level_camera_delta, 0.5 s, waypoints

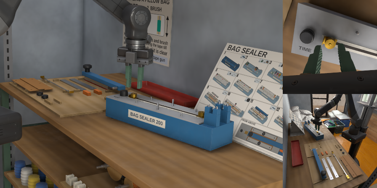R -11 337 1519, 0 100 0, 93 0 -37, 28. Base. Camera 461, 1 24 97, 100 -4 0

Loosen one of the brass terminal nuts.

R500526500 B500500500
